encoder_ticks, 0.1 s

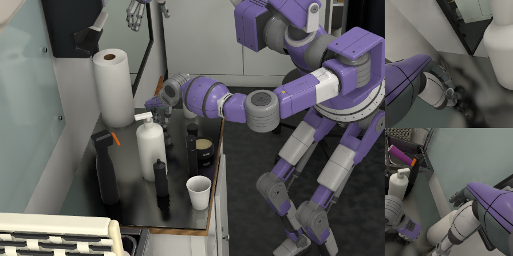R joints 28 127 40 101 115 -77 33, 461 -282 1205, 0 0 -100, 100 0 0, 96, tips 15 -12 123, 21 106 124, 4 106 125, -13 107 122. L joints 115 -6 -88 71 84 -53 -4, 488 -247 852, 1 0 -100, -18 98 0, 13, tips 15 -33 125, 23 -61 126, 6 -61 125, -10 -40 66. Torso joints 325. Camera 1399 1217 2092, -46 -66 -59, -79 61 -6
2366,3495,2501,3198,3356,1171,2426,96,15,-12,123,21,106,124,4,106,125,-13,107,122,3362,1983,1048,2858,2999,1444,2007,13,15,-33,125,23,-61,126,6,-61,125,-10,-40,66,325

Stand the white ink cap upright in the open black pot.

2366,3495,2501,3198,3356,1171,2426,96,15,-12,123,21,106,124,4,106,125,-13,107,122,3362,1983,1049,2858,2999,1443,2007,0,15,-33,124,23,-56,126,6,-60,125,-10,-40,66,325
